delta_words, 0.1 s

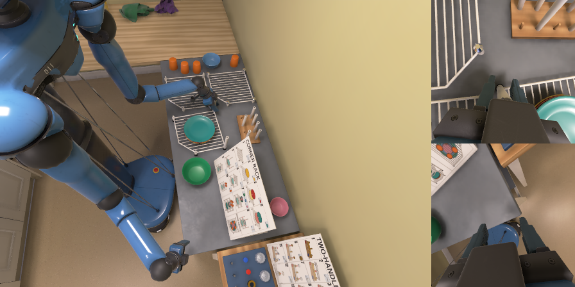R -57 1096 11, 29 92 25, -10 29 -95, 64. L 84 1124 794, 50 87 -3, -6 0 -100, 32. Base. Camera 1997, 6 90 44, 100 -7 0

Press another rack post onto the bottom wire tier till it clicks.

R right 0 L up 5 tipaway 0 B500500500
